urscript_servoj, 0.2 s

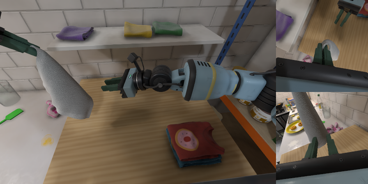R joints 101 31 -92 103 -89 13 -9, 510 78 1084, 25 92 -29, 96 -26 0, 25. L joints 150 64 -110 106 -60 61 133, 503 253 1238, 41 -53 -74, -91 -18 -38, 3. Torso joints 470. Base. Head -6 45. Camera 152 -8 1393, 71 -7 -70, -10 -100 0
servoj([1.7645, 0.5400, -1.6109, 1.8014, -1.5457, 0.2248, -0.1606]) # right
rq_move(198) # right
servoj([2.6109, 1.1158, -1.9204, 1.8494, -1.0421, 1.0599, 2.3281]) # left
rq_move(248) # left
set_torso([0.470])
set_base([0.000, 0.000, 0.0000])
set_head([-0.0978, 0.7804])

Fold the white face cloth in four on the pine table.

servoj([1.7641, 0.5401, -1.6106, 1.8010, -1.5446, 0.2250, -0.1619]) # right
servoj([2.5740, 1.2132, -1.9035, 1.9312, -1.0602, 0.9088, 2.3208]) # left
rq_move(252) # left
set_head([-0.0988, 0.7801])
